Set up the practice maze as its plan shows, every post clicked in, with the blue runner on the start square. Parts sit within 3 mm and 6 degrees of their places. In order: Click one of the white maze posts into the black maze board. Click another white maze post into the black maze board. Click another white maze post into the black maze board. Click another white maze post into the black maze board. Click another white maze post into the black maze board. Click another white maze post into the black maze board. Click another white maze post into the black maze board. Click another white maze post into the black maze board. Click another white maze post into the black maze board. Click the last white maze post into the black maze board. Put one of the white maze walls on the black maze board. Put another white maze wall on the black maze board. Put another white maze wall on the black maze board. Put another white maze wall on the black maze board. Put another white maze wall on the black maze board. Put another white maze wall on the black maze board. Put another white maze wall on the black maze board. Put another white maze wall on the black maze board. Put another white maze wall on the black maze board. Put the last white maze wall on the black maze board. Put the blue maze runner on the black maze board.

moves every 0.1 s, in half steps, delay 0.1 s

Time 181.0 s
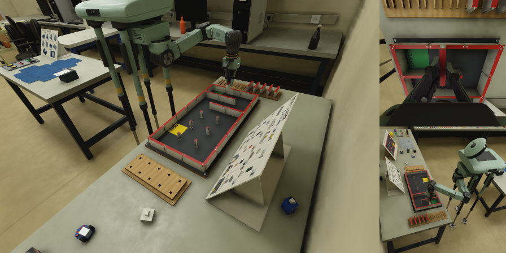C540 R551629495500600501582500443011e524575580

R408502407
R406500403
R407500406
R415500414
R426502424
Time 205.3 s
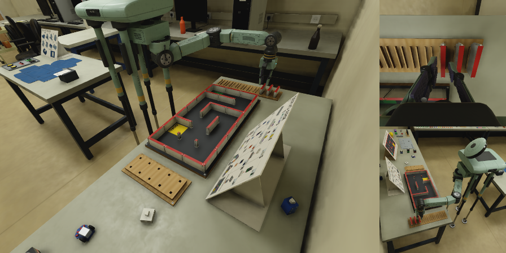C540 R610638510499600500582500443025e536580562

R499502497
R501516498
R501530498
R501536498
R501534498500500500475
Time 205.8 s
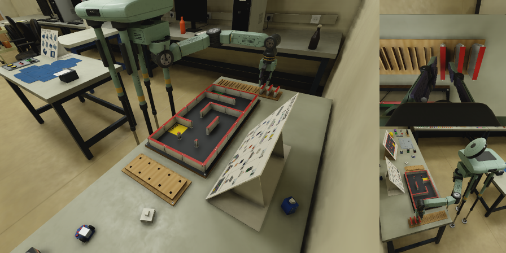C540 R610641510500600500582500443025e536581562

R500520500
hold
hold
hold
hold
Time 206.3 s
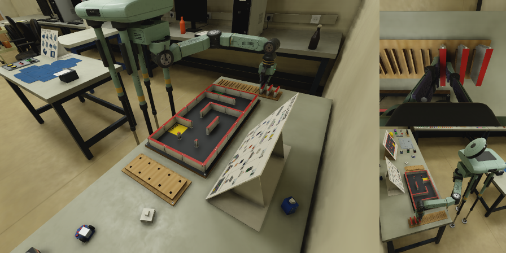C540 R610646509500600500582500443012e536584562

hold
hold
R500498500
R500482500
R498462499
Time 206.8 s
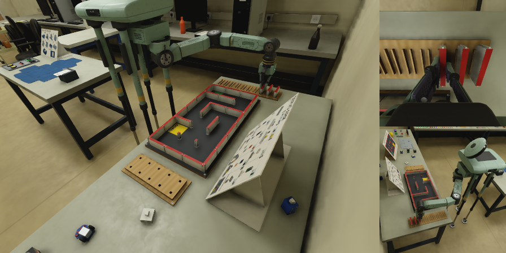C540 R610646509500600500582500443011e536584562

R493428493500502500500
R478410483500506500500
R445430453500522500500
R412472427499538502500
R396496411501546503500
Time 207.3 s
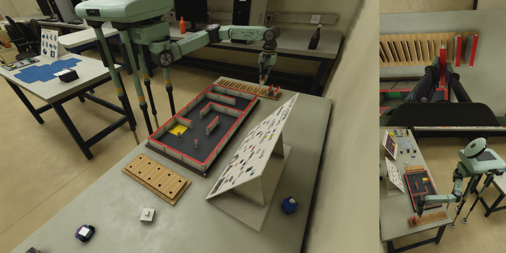C540 R604629505501600500578499438011e535575563

R393500409501546503500
R390502405499548502500
R391502408499548502500
R389502406499548502500
R390502405499548502500
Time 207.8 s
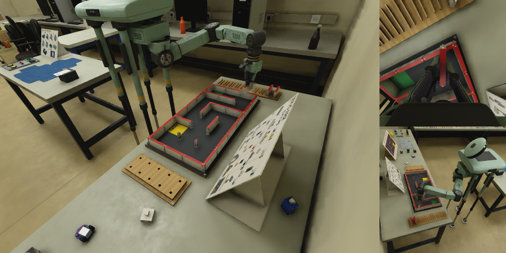C540 R576629481501600500546500411011e535573562

R390502405499548502500
R392500406501546503500
R389500406501548503500
R393500409499548502500
R393502409499546502500
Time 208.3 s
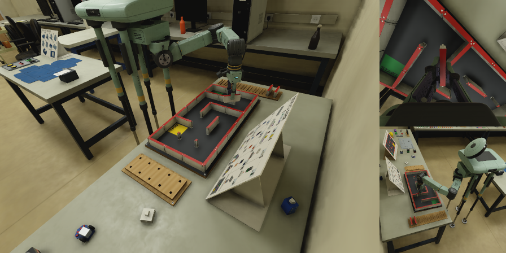C540 R548629457500600501504501400011e540572547

R393500409500546500500
R389500406500548500500
R393500409499548502500
R401500414499544502500
R411502424497538501500
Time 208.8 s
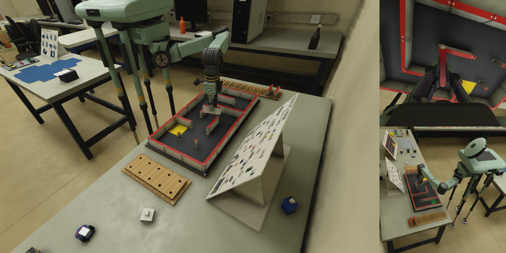C540 R519629433500600501461501408011e542572520

R437510446497526501500
R466518472499514502500
R488516489
hold
R500502500
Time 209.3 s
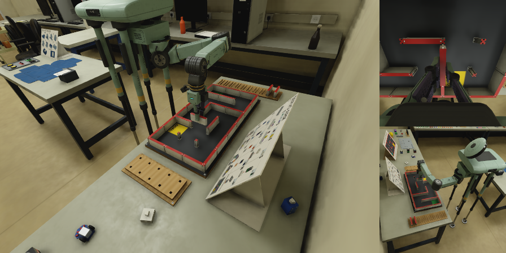C540 R505631421500600500443500418011e540573504

hold
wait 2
R502508501
R502516501
R500526500
R500530500
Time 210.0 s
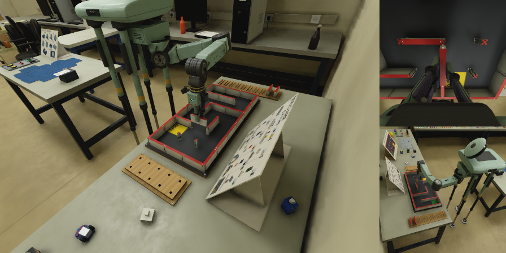C540 R505633421500600500443500418011e541574504

R500536500
R500540500
R500540500
R500532500
R500518500
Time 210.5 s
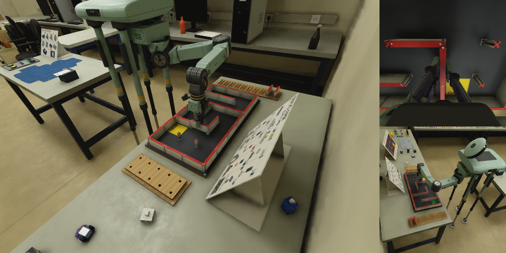C540 R505643421500600500443500418011e541579504

hold
hold
R500500500
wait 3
R500502500500500500514
hold
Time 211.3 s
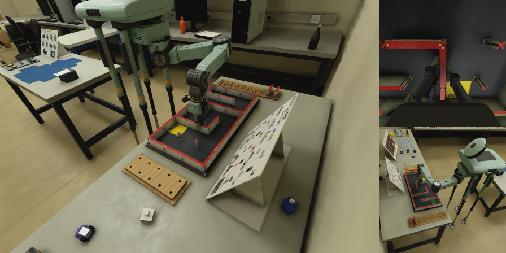C540 R505644421500600500443500418011e542579504

hold
hold
hold
hold
R500494500
R500480500
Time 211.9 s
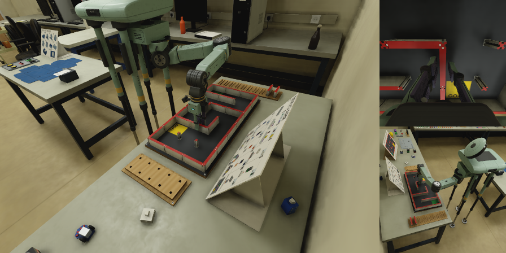C540 R505645421500600500443500418025e542580504

R508460506500498500500
R528440519500490500500
R554440538500480500500
R584464561500468500500
R608488580501458498500
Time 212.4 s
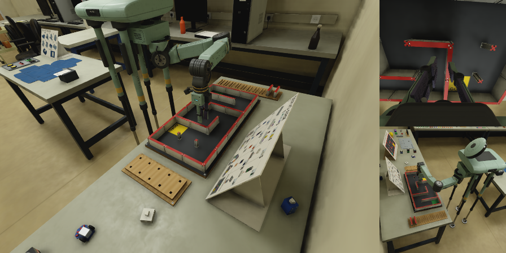C540 R510634425500600500449500414025e542574510

R615500584500454500500
R615502584500454500500
R613502583502454501500
R613500583503454499500
R613500583501454498500
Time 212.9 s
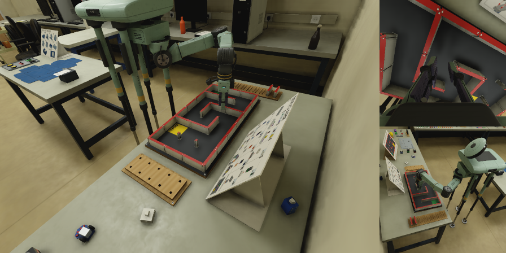C540 R540632446500600499488499401025e542574537

R615500584501454498500
R616500585500454500500
R615500584500454500500
R613500583501454498500
R615500584501454498500
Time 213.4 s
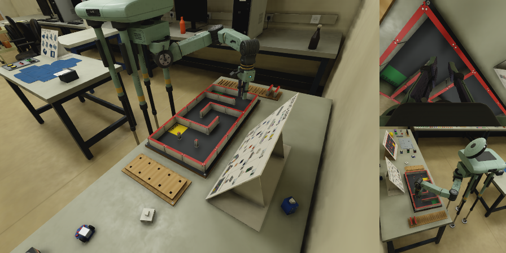C540 R570632468499600499529500404025e539575553

R615500584501454498500
R614500581501454498500
R616500582501454498500
R612504580501454498500
R604508575501458498500
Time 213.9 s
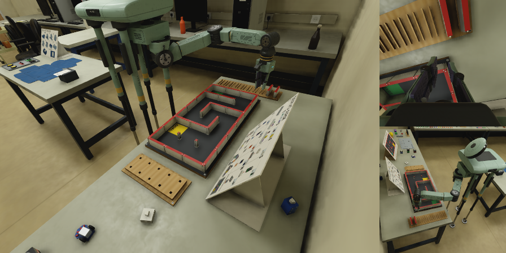C540 R600632491499600500566500425025e538576556

R586516562501466498500
R550528533502482497500
R521532512
R506522499
hold
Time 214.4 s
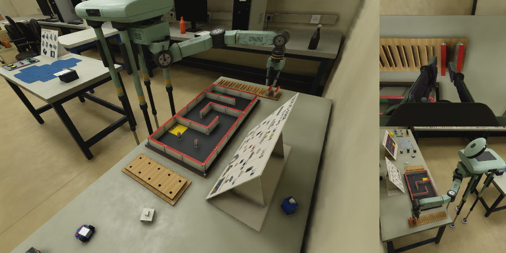C540 R618637504499600500582501443025e541580550

R499500497498500499500
hold
hold
hold
R498516499
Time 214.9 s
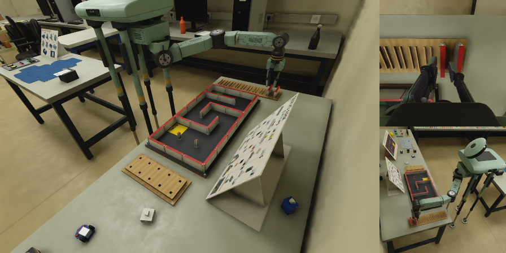C540 R618638504500600500582500443025e541581550

R500530500
R500536500
R501532498500500500475
R498522499
R500508500
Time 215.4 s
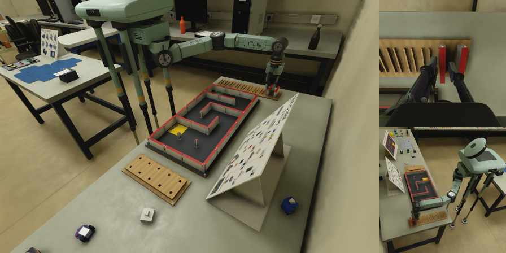C540 R618645503500600500582500443025e541584551

hold
hold
hold
hold
hold
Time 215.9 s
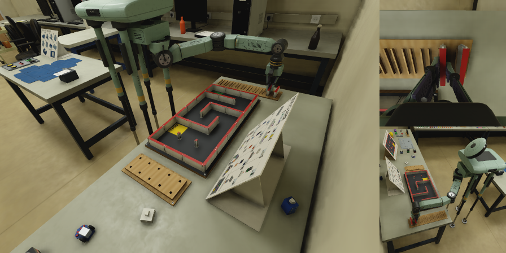C540 R618646503500600500582500443012e541584551

R500496500
R500482500
R498460499
R490428493
R473410482
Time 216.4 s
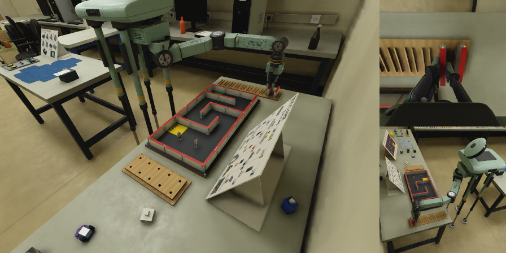C540 R618642503500600500582500443011e541582551

R437432458
R399472435
R381498423
R378500420
R377500418
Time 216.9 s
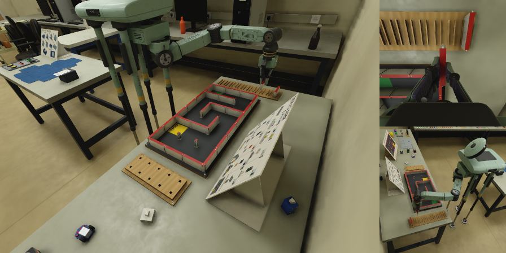C540 R600629491501600500582499443011e537573557

R377502418
R378502420
R374502418
R377500418
R379500419
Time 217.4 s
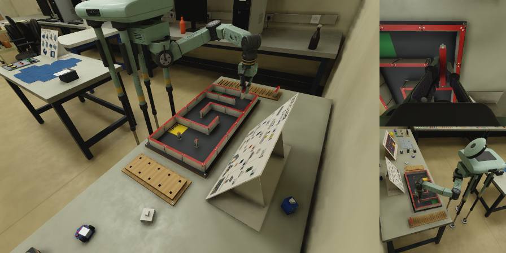C540 R567629470501600500582499443011e536569555

R379500419
R377502418
R380502420
R377500418
R379500419
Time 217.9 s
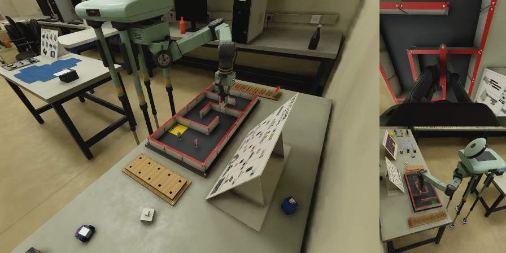C540 R536629449500600500582500443011e539565539

R378500420e503494396
R378500420e504520387
R382500421e496522384
R385500423
R397502431
